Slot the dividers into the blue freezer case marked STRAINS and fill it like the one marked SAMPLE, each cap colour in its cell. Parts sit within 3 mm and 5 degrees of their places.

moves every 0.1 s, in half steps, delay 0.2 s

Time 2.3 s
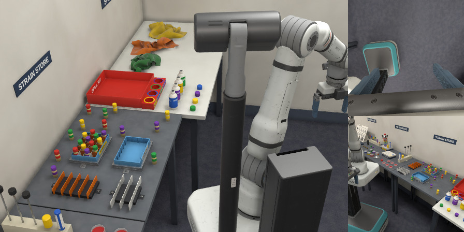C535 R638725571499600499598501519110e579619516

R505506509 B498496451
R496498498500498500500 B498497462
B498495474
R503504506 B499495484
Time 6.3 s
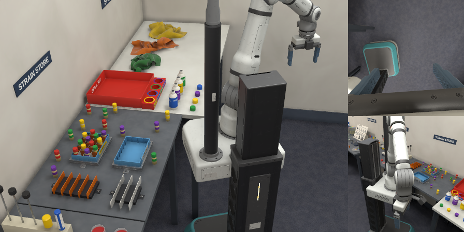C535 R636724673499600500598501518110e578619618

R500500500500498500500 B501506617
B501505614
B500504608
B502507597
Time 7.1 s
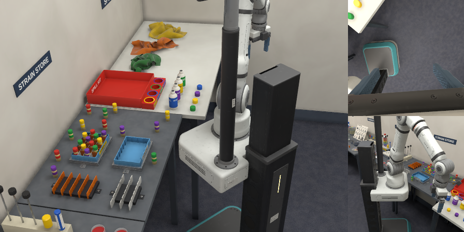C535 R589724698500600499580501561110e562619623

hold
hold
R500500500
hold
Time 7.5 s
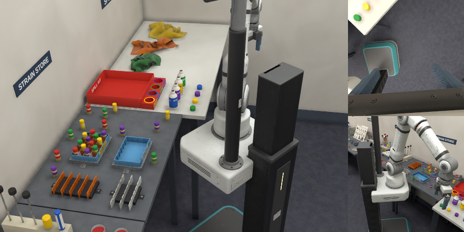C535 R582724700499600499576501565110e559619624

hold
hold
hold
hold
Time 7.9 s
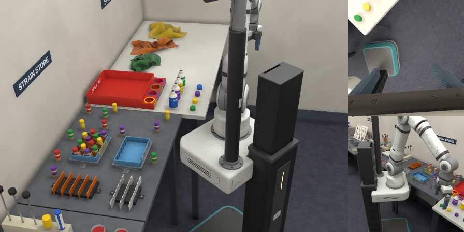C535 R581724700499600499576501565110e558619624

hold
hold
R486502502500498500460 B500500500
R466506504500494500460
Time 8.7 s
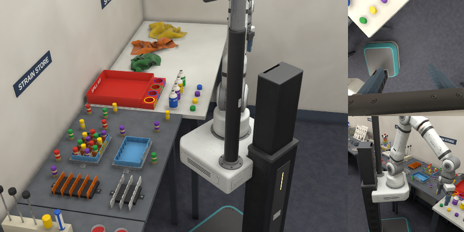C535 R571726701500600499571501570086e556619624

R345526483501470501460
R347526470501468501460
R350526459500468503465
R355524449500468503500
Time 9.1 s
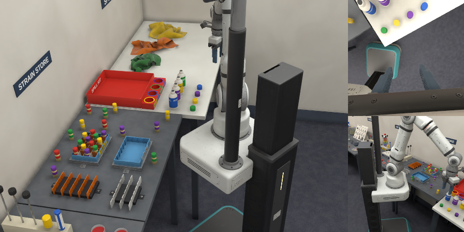C535 R546730700500600499558500581055e549619625

R362526437500470503500
R367526427500470503500
R374526418499468501500
R383526409499468501500
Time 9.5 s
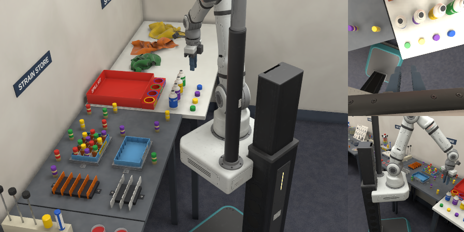C535 R516736690500600499538500592020e540619623

R392526401500470503500
R401526393500470503500
R409526388500468503500
R419526384499468501500
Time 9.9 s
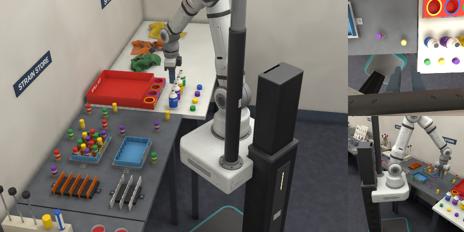C535 R489742669500600500514500599020e532619619

R431526379499470501500
R442526373499470501500
R454526371499468501500
R464526370499468501500
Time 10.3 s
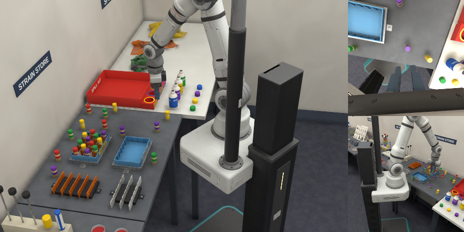C535 R473748645500600500492500600020e525620613

R474526369499468501500
R482526369499470501500
R496526370499470501500
R505528370499468501500
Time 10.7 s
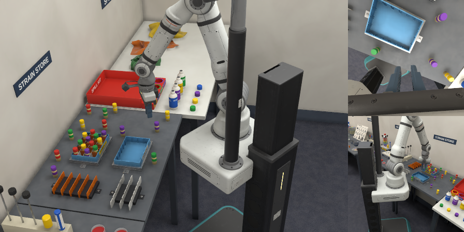C535 R466752621500600500472500596020e520620605

R514528375497468500500
R523526381497470500500
R528522398499474499500
R527518417500478500500
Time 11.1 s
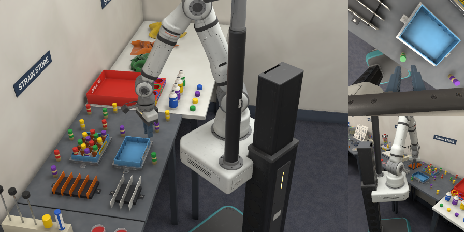C535 R467758595500600500451500587020e516621596

R520512446499484501500
R514508468497490500500
R508502485
hold
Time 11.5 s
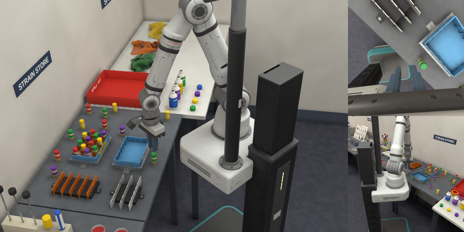C535 R472762577500600501437499578020e515622588

hold
hold
R493508493500494500500
R485518481500486500500
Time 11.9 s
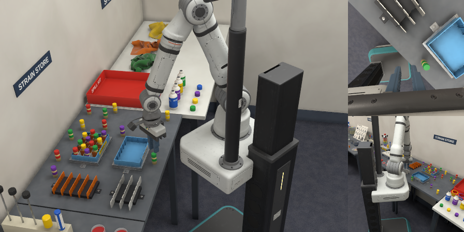C535 R473762576500600500436500577020e515622587

R473534462500474500500
R462548445500462500500
R450560429500450500500
R443564419500442500500
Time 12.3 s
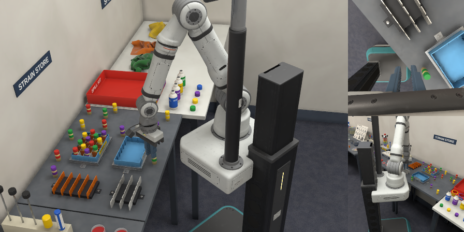C535 R470766572500600500429500570020e509625584

R448562423500446500500
R456554435499454501500
R469538455499468501500
R480522472499480501500
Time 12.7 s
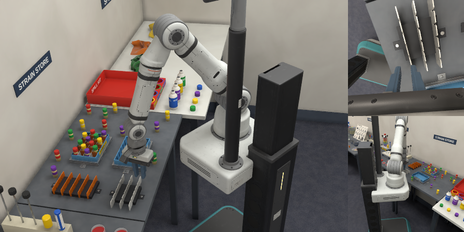C535 R458780555501600500406500535020e494636572

R491510487499490501500
hold
hold
hold
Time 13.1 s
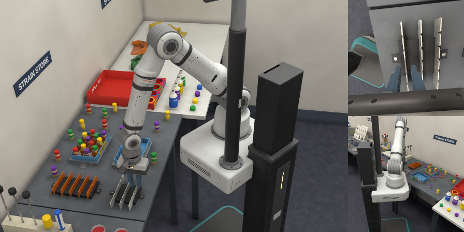C535 R454785549500600500403500522020e488642566

hold
R500504500
R500512500503500500500
R499522499
R499528499
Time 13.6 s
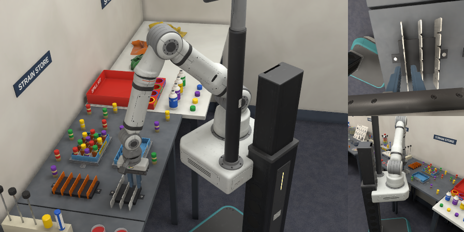C535 R454785549500600500403500522020e488642566

R501526499
R501516501
R501508501
hold
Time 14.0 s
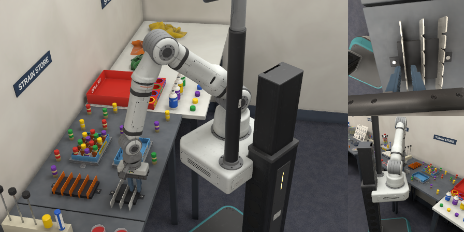C535 R454790549500600501403500522020e485646564

hold
hold
R500500500500500500480
hold
hold
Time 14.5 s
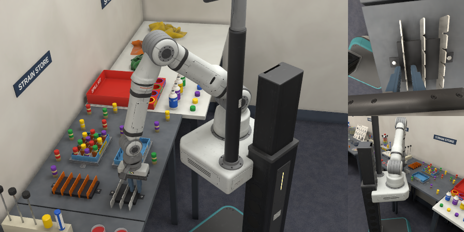C535 R454791549500600501403500522020e484647564

hold
hold
hold
R499498499
R499494499
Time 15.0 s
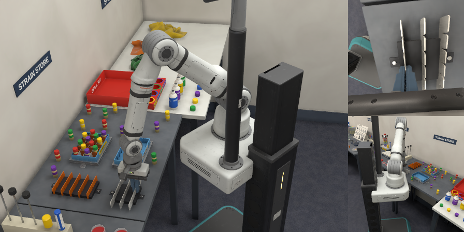C535 R454791549500600501403500522002e484647564

R500488500
R500478500
R500464503
R498444507
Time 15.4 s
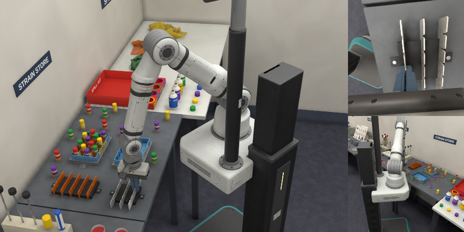C535 R454789549500600501403500522001e485646564

R501442524
R500454547
R499474575
R498488600
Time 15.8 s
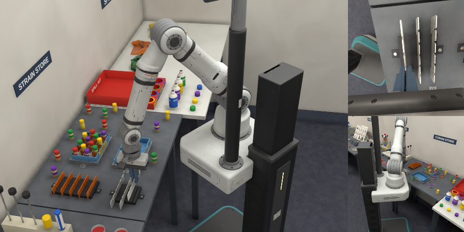C535 R454780551500600501403500522001e491639568

R500496617
R500500626
R500502629
R500500629
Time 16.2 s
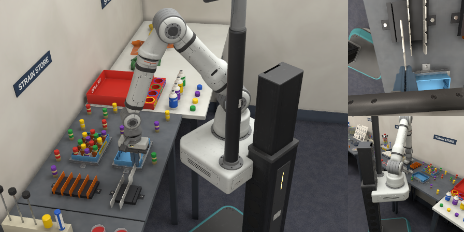C535 R454777574500600500403500522001e492635581

R498502622
R500504609
R500510585
R499516555
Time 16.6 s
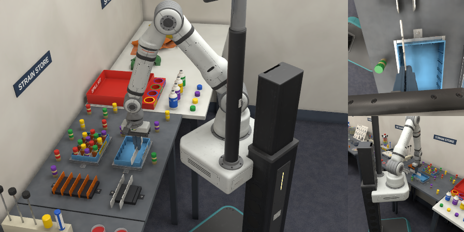C535 R454777596500600500403500522001e492634596

R498516530
R500508511500500500500
hold
hold
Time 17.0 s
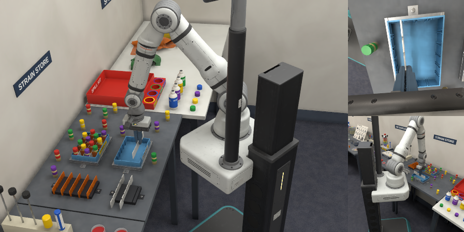C535 R454780610500600500403500522001e489636604

hold
R499502499
R497506497
R496508496501500501500
R497510497
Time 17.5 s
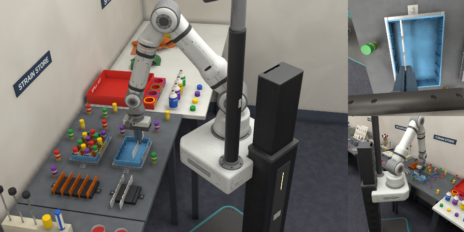C535 R454780610500600500403500522001e489636605

R500510497
R501512499
R500512500
R500512500
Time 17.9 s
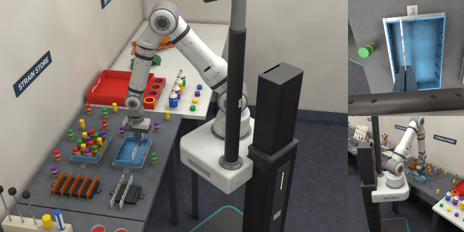C535 R453782609499600500403499522001e487637604

R500510500
R500510500
R500510500
R500512500
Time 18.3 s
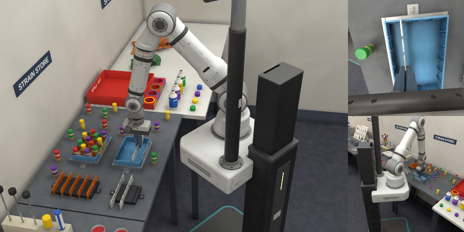C535 R453784609499600500403499522001e485639605

R500512500
R500510500
R501510501
R501512501
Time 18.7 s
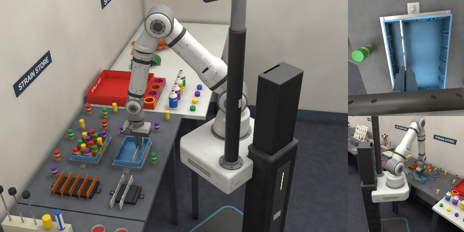C535 R453787609499600500403499522001e483641605

R500510500
hold
hold
hold
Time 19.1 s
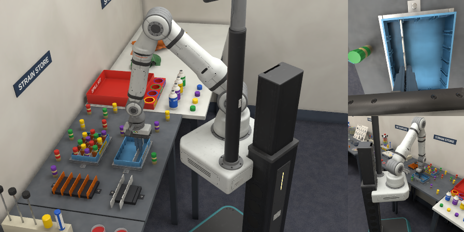C535 R453789609499600500403499522002e482642605

R500500500500500500519
hold
hold
hold
hold
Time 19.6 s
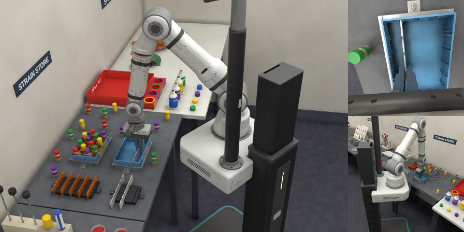C535 R453789609499600501403499522007e481642605

hold
R500496500
R500486500
R501472499
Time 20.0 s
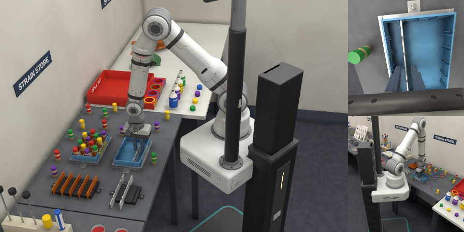C535 R453789609499600501403499522020e481642605

R500458497
R499456490
R497468470
R492486445
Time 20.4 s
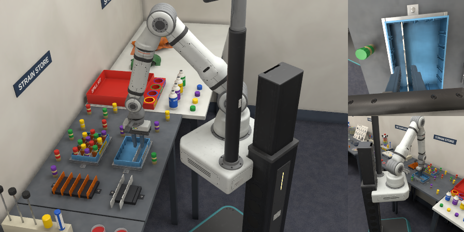C535 R453783609499600500403499522020e486639604

R487496416
R485500393
R483500379499500499500
R482500372
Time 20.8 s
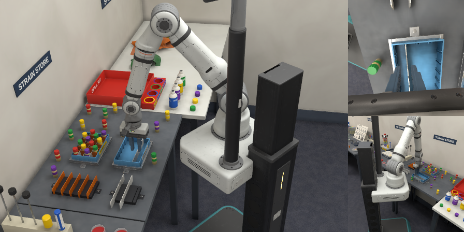C535 R451780595499600501403499522020e488636597

R483500371
R485502375
R486510388
R488518408
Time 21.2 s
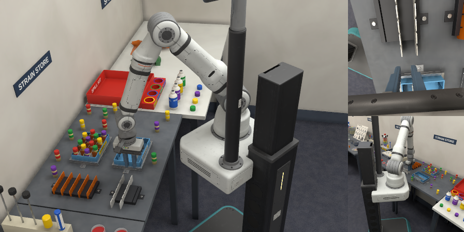C535 R448780569500600501403500522020e488638581

R491522437
R494520464
R496510484
hold
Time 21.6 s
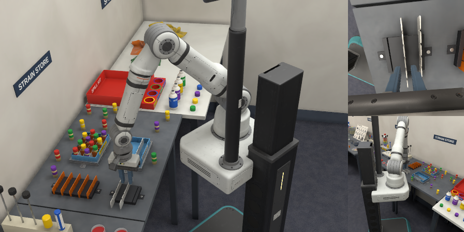C535 R445783552500600501403500522020e486643570

hold
R501500501
R500502500
R500506500
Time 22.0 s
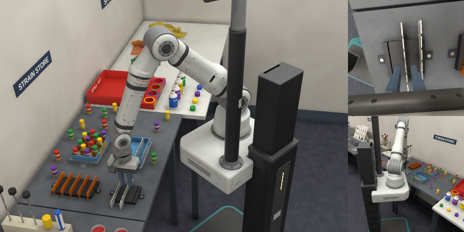C535 R445784551500600500403500522020e485644568

R500512500
R501522501
R500528500
R500524500
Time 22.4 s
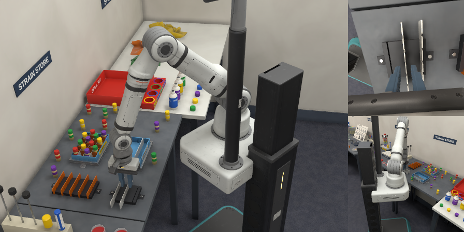C535 R445786551500600500403500522020e484645568

R500514500
R501506501
hold
hold
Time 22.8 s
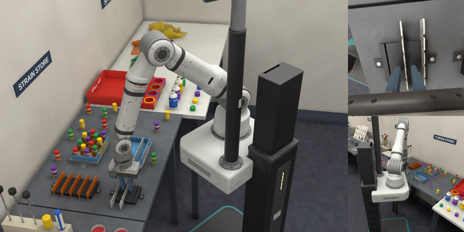C535 R445790551500600500403500522020e481648567

R500500500500500500480
hold
hold
hold
hold
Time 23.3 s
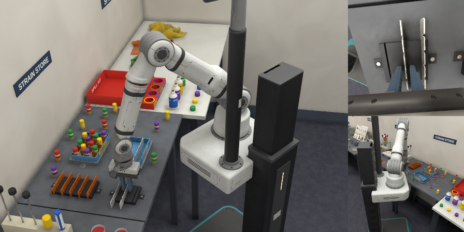C535 R445791551500600500403500522011e481648567

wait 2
R500498500
R500494500
R500486500
R500476500
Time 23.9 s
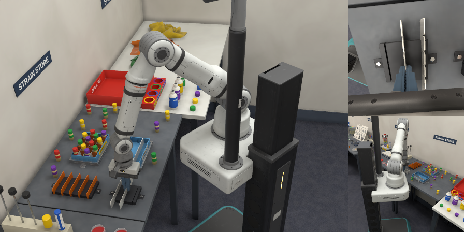C535 R445791551500600500403500522001e481648567

R501456507
R501434516
R500428538
R502436564
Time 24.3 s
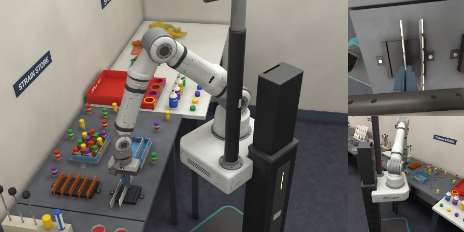C535 R445785552500600500403500522001e484645568

R502458593
R503478615
R501494627
R502500632500500500500
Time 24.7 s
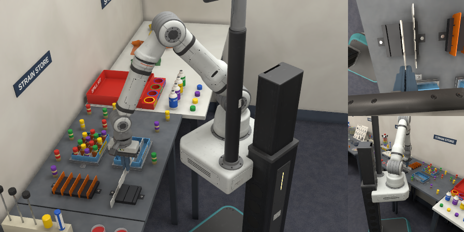C535 R446773564500600500403500522001e492635578

R504502630
R505506626
R503520609
R503536588
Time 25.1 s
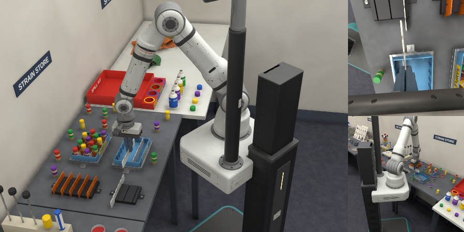C535 R446772591500600499403500522001e493633593

R501538557
R500530530
R501516510
hold
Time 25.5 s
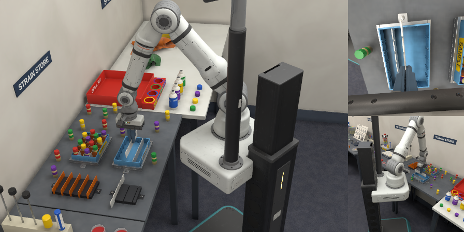C535 R447778609500600499403500522001e488636604

hold
R500500500
R500502500
R497506500
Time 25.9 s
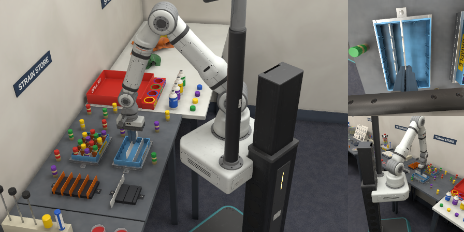C535 R447780610500600500403500522001e487638605

R497508500
R500510500
R500510500
R500510500
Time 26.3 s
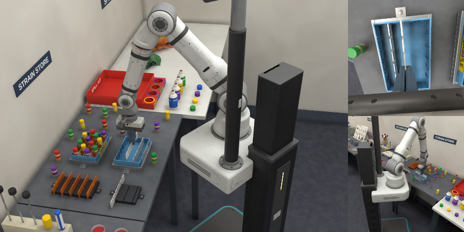C535 R447781610500600500403500522001e486639605

R500510500
R500512500
R500512500
R500510500
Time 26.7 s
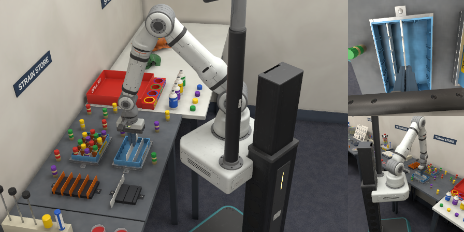C535 R447783610500600500403500522001e484640605

R500510500
R500512500
R500512500
R500510500
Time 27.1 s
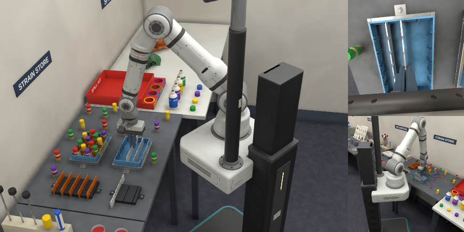C535 R447786610500600500403500522001e483642606

R500510500
R500510500
R500508500
hold
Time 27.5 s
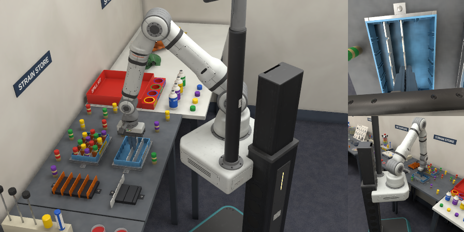C535 R447788610500600500403500522001e481643606

hold
R501502499500500500519
hold
hold
hold
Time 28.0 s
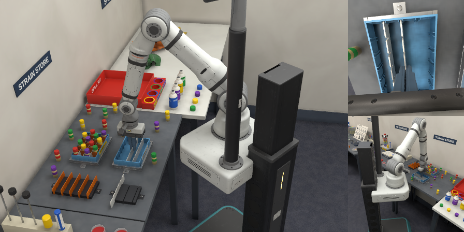C535 R447789610500600500403500522001e480644606

hold
hold
R500496500
R500486500
R500472500
